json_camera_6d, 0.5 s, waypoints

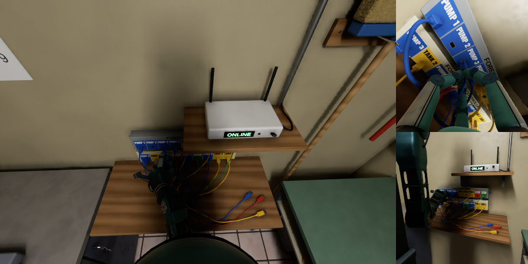R -150 111 749, -4 -67 74, 86 -40 -31, 0, tips 0 -4 152, 9 5 152, -8 5 152. Base. Camera 1678, 0 -68 -73
{"arm": {"position": [-0.150, 0.111, 0.749], "rotation": [-0.503, -0.630, -0.592, 0.864, -0.395, -0.313], "gripper": 0.000, "thumb": [0.000, -0.004, 0.152], "index": [0.009, 0.005, 0.152], "middle": [-0.008, 0.005, 0.152]}, "base": [0.000, 0.000, 0.000]}

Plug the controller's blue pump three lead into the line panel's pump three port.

{"arm": {"position": [-0.150, 0.111, 0.749], "rotation": [-0.502, -0.631, -0.591, 0.864, -0.395, -0.313], "gripper": 0.027, "thumb": [0.000, -0.021, 0.152], "index": [0.019, 0.011, 0.153], "middle": [-0.020, 0.012, 0.153]}, "base": [0.000, 0.000, 0.000]}
